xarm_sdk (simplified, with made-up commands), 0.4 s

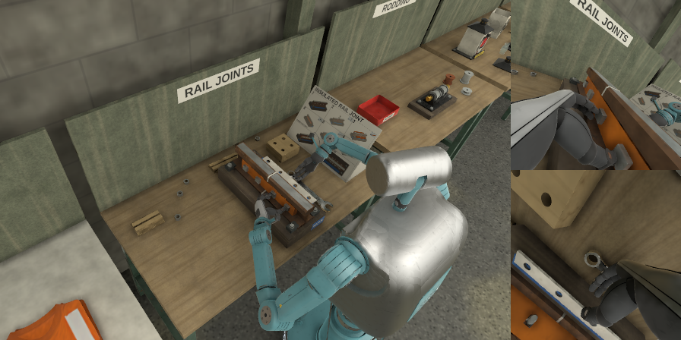R 568 -161 73, -1 100 -5, 0 -5 -100, 30, tips 15 24 125, 24 69 125, 7 69 125. L 481 57 114, 4 -94 -34, -100 -4 0, 71, tips 14 -4 124, 24 -90 125, 6 -90 125. Base. Camera -119 795 1329, 48 -48 -74, -64 -77 8
right.set_servo_cartesian([568.3, -161.2, 73.5, -93.1, 0.1, 0.3])
right.set_gripper_position(266)
right.move_thumb(15.3, 24.2, 124.6)
right.move_index(24.0, 69.1, 125.1)
right.move_middle(6.7, 69.3, 125.0)
left.set_servo_cartesian([480.8, 57.1, 113.7, 179.8, -70.1, -87.4])
left.set_gripper_position(631)
left.move_thumb(14.1, -3.8, 124.1)
left.move_index(23.5, -90.1, 125.2)
left.move_middle(6.4, -90.1, 125.2)
base.move(0.0, 0.0, 0.0)

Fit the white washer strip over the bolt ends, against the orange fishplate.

right.set_servo_cartesian([568.0, -139.9, 73.2, -93.0, 0.1, 0.3])
right.set_gripper_position(265)
right.move_thumb(15.5, 25.0, 124.1)
right.move_index(24.0, 69.2, 125.1)
right.move_middle(6.7, 69.1, 125.2)
left.set_servo_cartesian([480.0, 53.9, 113.2, 179.8, -70.1, -87.3])
left.set_gripper_position(635)
left.move_thumb(17.0, -2.8, 125.1)
left.move_index(23.7, -89.8, 125.3)
left.move_middle(6.5, -90.3, 125.3)
base.move(0.0, -0.1, 0.0)
